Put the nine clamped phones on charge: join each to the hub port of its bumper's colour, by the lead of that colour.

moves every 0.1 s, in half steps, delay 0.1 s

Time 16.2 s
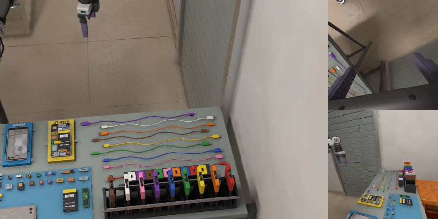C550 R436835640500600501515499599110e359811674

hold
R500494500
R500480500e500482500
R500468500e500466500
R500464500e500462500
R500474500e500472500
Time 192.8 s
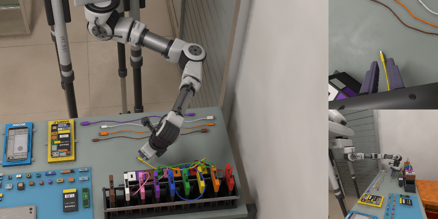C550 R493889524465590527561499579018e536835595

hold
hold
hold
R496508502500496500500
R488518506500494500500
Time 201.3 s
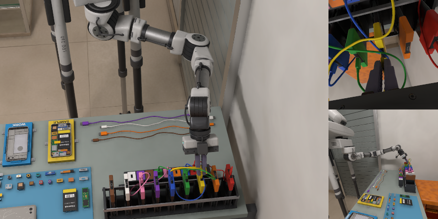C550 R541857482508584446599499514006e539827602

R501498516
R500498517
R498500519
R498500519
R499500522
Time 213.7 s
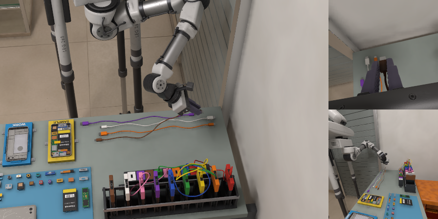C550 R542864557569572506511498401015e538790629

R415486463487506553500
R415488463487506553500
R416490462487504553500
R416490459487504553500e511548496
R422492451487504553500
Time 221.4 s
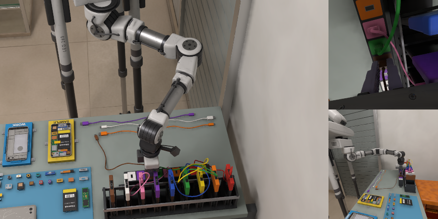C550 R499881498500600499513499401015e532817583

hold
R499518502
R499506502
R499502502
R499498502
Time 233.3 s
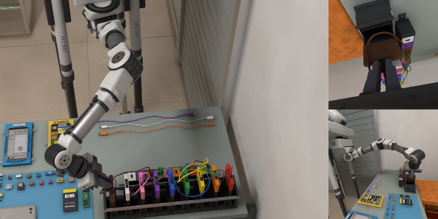C550 R466859473561579509488499599013e477793543

hold
R496486499
R487462498
R477442508496502505500e497464510
R472432524495502514500e519446527
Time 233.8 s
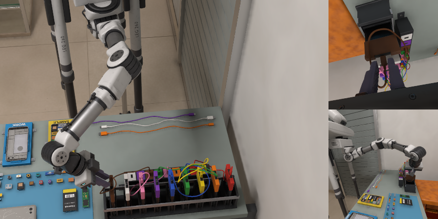C550 R463853473560579508488499599019e476792543

R475444546489502527504e561446546
R481474571484504541500e613474563
R488498589482506547500e646514575
R492506594483504550500e644532584
R490514596484504551500e630532596
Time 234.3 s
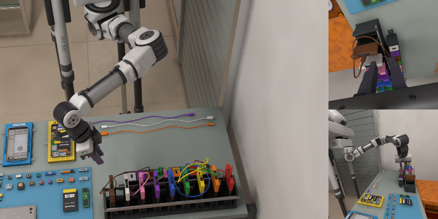C550 R458845490532594495492508599023e498784556

R488520596486504552500
R486526598489504552500
R489532597493504552500
R492538594496504552500e583596613
R494546591499504552500e566610615
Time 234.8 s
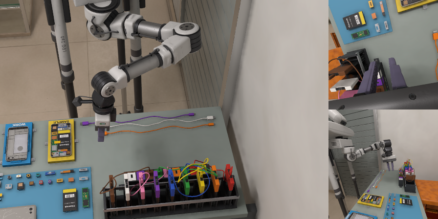C550 R456852516486598484490514598023e529798583

R498554586501504551500e553624623
R502560580503502552500e532634627
R506564575503502550500e513634632
R507566573502502547500
R509568572502500547500
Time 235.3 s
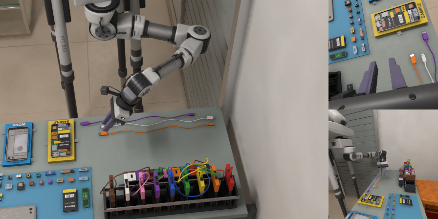C550 R457868539443581486487508599023e542831617

R510570570502500544500
R510570560501500538500
R510566550501502531500
R506560535502502521500
R503552520
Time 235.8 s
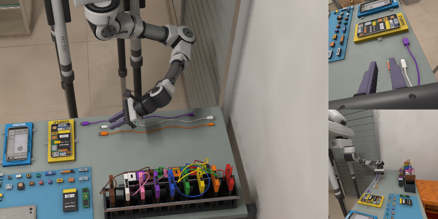C550 R460887555417555488486501599023e529860649

R501538506502500501500
R500518500
hold
R502500501500500500500
hold
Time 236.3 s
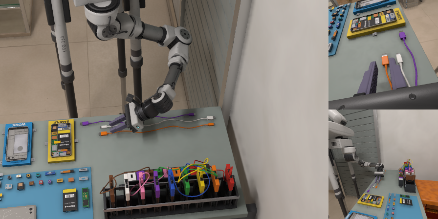C550 R460894557416553488486500599023e526864653

R500500500
R491504498
R477510498
R468518496500502500500
R468524496
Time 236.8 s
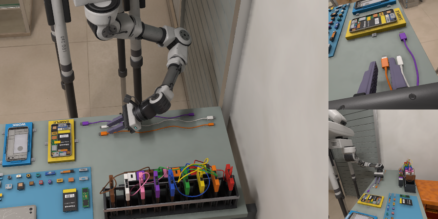C550 R457895557416553488486500599023e525865652

R477526498
R490524500
R497518500
hold
hold
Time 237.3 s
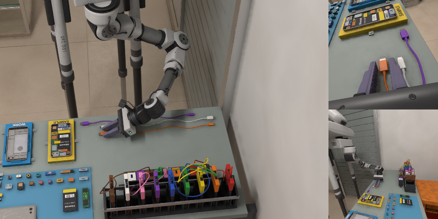C550 R452901556416553489487500599023e524868651

R500500500500500500477
hold
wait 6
R500500500500500500510
R500500500500500500504
R500502500
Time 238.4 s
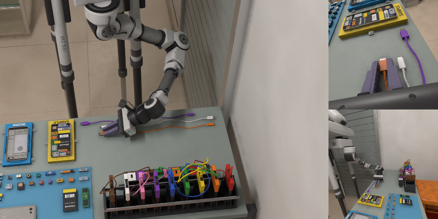C550 R452901556416553489487500599015e524868651

R501506498
R501508498500500500480
hold
hold
hold
hold
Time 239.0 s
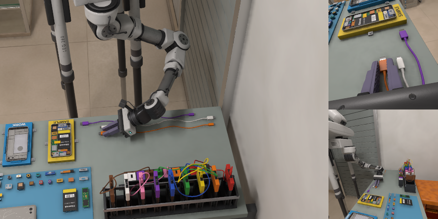C550 R452901557415552490487500599015e524868651

hold
R501478496
R500446497
R499412502
R503394502501500498500e530458487
R518390499502500494500e537442481
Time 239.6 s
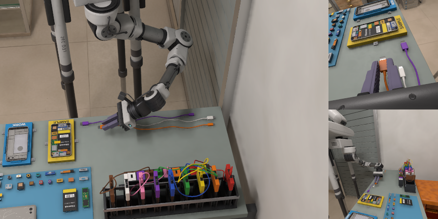C550 R453887556416553489487500599015e527865650

R536396495502500487500
R564416488505500474500
R587438481506500462500
R600458478507498455500
R602470477506498452500
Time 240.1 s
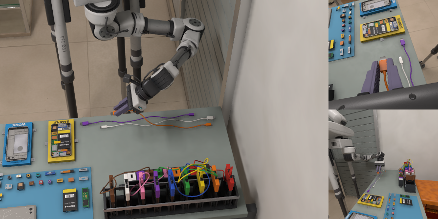C550 R469864553431572491486500599015e538843643

R601476476505498451500
R598480474503498450500e512398477
R595486471503496447500
R590486468501496446500
R580490460501496443500
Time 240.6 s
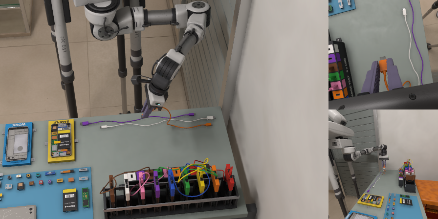C550 R495858545473596492484504599015e542816635

R570494450501498443500
R559498435501498443500
R551504423499496444500e482436404
R545510411499496449500e477448395
R542516401499496454500e469468381
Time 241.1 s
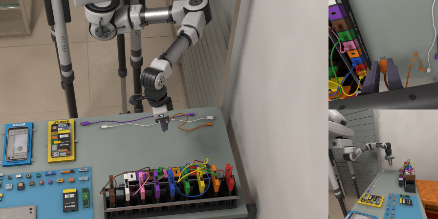C550 R512857528525597492486512598015e539796617

R538528396500496460500e466490379
R534540398499496464500e466510389
R524558425498498476500e476528416
R513572457500500487500e487540445
R506570482499500494500e498538473
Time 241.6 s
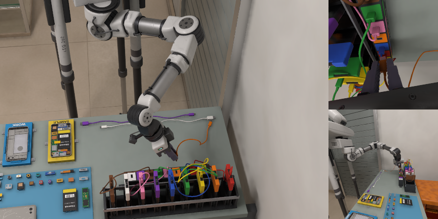C550 R521866504553584493487517598015e531795588

R501560496e501532486
R497534500
hold
R499502502
hold
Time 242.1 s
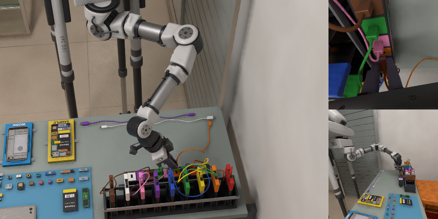C550 R521876502555583492487518598015e530801583

hold
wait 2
R501504498
R502510497
R501512498
R500510500
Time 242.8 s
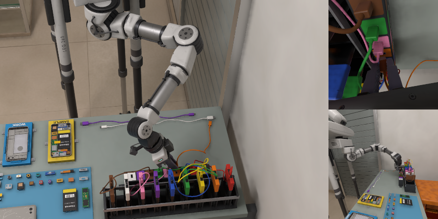C550 R522877502554584492487517598015e530802583

R500508500
R500508500
R500510500
R500512500
R500514500
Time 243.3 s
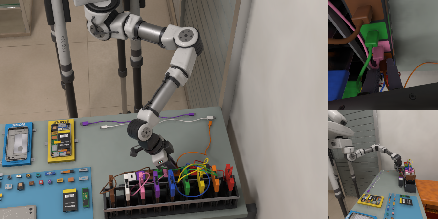C550 R522880502555583492487518598015e530804583

R500516500
R500516500
hold
R500514500503500502500
hold
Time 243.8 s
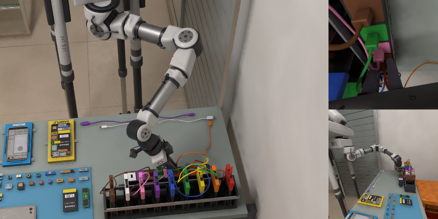C550 R522880502555583492487518597015e530804582

hold
R500508500
R500502500500500503510
R500502500500500503508
hold
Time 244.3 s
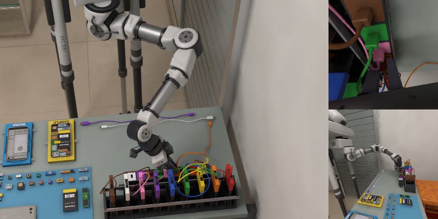C550 R522880502555583493487517598016e530804582

hold
R502500501500500503500
R503498500498502516500e510498520
R503496500495506529500
R501494498496506535500
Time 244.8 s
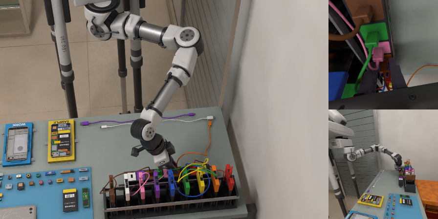C550 R522880502547588491487517598023e531804584

R500496500498506536500
R501496498501506536500
R503498500505506534500
R503498500507504530500e504514505
R501498498509504527500
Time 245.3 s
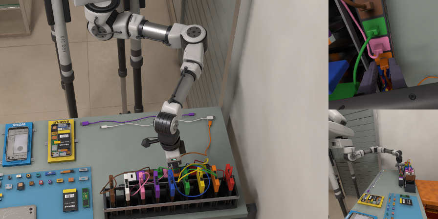C550 R522879502516598491487511599023e536810594

R502498497512502524500
R501500498511500518500
R501500498508500509500
hold
hold
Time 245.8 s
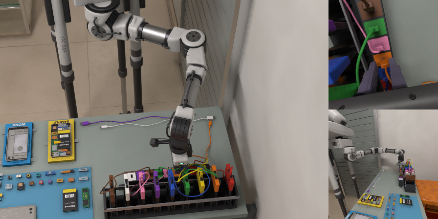C550 R523879501500600500488500599023e536813591

R500500500498500499477
hold
hold
hold
hold
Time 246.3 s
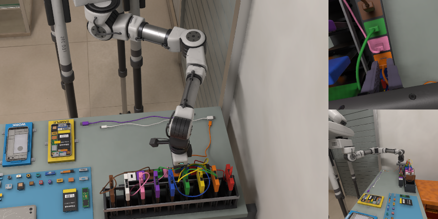C550 R523879501500600500488500599015e536813591

R500504500
R500508500
R500514500
R500520500
R500528500
R500532500
R500528500502500501500
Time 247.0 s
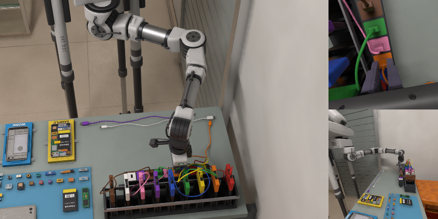C550 R523880501500600499488501599015e536814591

hold
R500518500
R500506500
R500502500
R500498500
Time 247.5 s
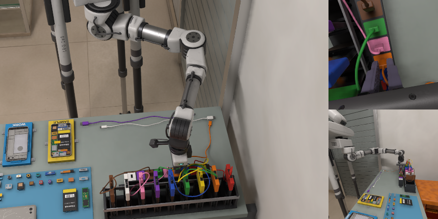C550 R523880501500600500488500599015e536814591

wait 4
R500496500
hold
hold
R500496500500500500510
R500496500500500500508
hold
hold
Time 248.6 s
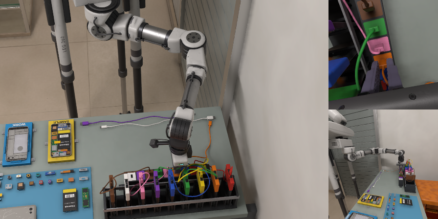C550 R523880501500600500488500599020e536815591

hold
hold
R496486499
R488458499e497472498
R479430504500502500500e498460503
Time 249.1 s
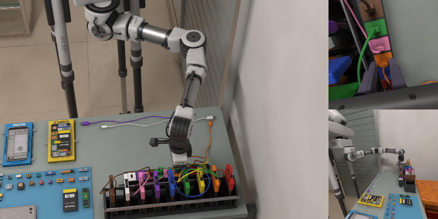C550 R522877501500600500488500599023e536814591

R473410519500506500500e501454516
R474418548502516501496e508458539
R482446590502530504500e519470574
R493472615505542506500e525490599
R501490624504548508500e522504607
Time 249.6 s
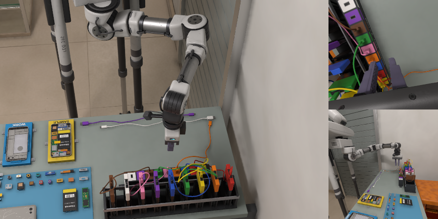C550 R516859515499600501504499600023e538803600

R510506623507554510500e518518606
R521516618510562510500e511522598
R535524609513568512500e506526582
R552534597516572515500e501524561
R567542581522574517500e498496536
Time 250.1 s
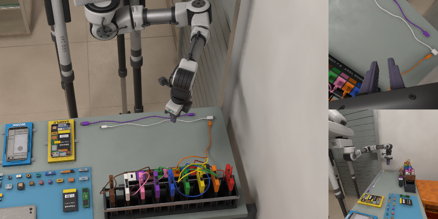C550 R522861546493599512557494582019e542807627

R579548568528574516500e495464504
R585550554534570515500e494452468
R585552540541566516500e497470435
R581554526545562517500e494480405
R572558517551558516500e488490380
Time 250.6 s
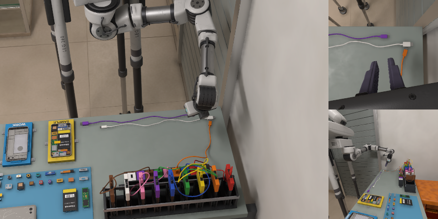C550 R544874562496588547596490527019e541801624

R563556510552552514500e485516384
R550552503548542513500e486544399
R534554501536528509500
R517554500519516504500
R504542501507508500500
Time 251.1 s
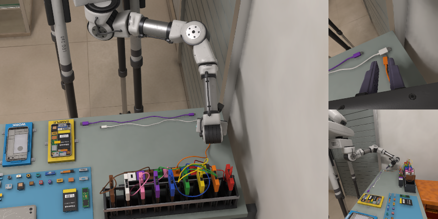C550 R558889563510563577599500488019e538808597

R501520498
hold
R500500500500500500500
hold
R500504507
R500508517
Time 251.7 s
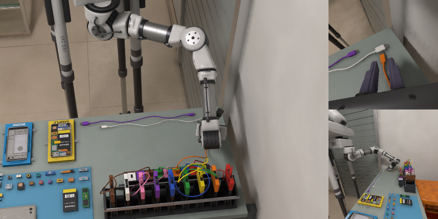C550 R559892563511562578599500486019e537812595

R499514527
R501518536500502500500
R500522533
R500524523e504504515
R500524513e500504503
